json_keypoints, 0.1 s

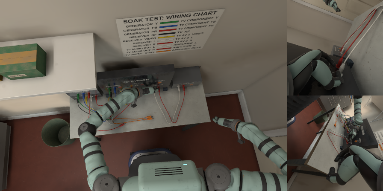R 350 -393 122, 37 -14 -92, 37 93 1, 10, tips 14 23 90, 14 56 92, 5 37 62. L 587 -38 81, 41 -36 -84, 5 93 -38, 9, tips 15 -24 90, 15 -55 91, 5 -36 60. Base. Camera 226 63 1218, 28 -3 -96, -11 -99 0
{"right": {"points": [305.6, -375.8, 231.9, 344.7, -406.8, 121.7, 355.9, -378.6, 121.9], "thumb": [14.3, 23.1, 90.2], "index": [14.4, 55.5, 91.8], "middle": [5.5, 36.7, 62.2]}, "left": {"points": [537.8, 5.1, 181.9, 587.5, -25.0, 75.8, 586.0, -51.9, 86.8], "thumb": [15.3, -23.9, 90.2], "index": [14.7, -55.2, 91.3], "middle": [5.4, -36.0, 60.4]}, "base": [0.0, 0.0, 0.000]}

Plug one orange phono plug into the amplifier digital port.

{"right": {"points": [319.2, -357.4, 229.6, 353.6, -391.5, 118.7, 367.9, -364.5, 119.1], "thumb": [14.2, 22.9, 90.2], "index": [14.1, 55.6, 91.8], "middle": [5.5, 36.7, 62.3]}, "left": {"points": [515.3, 14.5, 198.7, 565.1, -11.1, 91.6, 564.4, -37.0, 101.1], "thumb": [14.3, -23.9, 90.2], "index": [13.7, -55.2, 91.3], "middle": [5.4, -37.0, 62.4]}}
